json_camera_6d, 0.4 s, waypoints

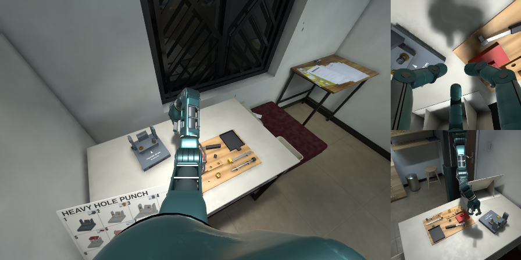R -86 -6 820, -6 71 70, 71 53 -47, 31, tips 0 -24 152, 21 12 152, -21 12 152. Base. Head -26 50. Camera 816, 0 -64 -77
{"arm": {"position": [-0.086, -0.006, 0.820], "rotation": [0.699, -0.471, 0.538, 0.712, 0.526, -0.465], "gripper": 0.031, "thumb": [0.000, -0.024, 0.152], "index": [0.021, 0.012, 0.152], "middle": [-0.021, 0.012, 0.152]}, "base": [0.000, 0.000, 0.000], "head": [-0.461, 0.874]}

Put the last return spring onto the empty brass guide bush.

{"arm": {"position": [0.044, 0.059, 0.858], "rotation": [0.615, -0.556, 0.559, 0.787, 0.472, -0.397], "gripper": 0.031, "thumb": [0.000, -0.024, 0.152], "index": [0.021, 0.012, 0.152], "middle": [-0.021, 0.012, 0.152]}, "base": [0.000, 0.000, 0.000], "head": [-0.460, 0.874]}
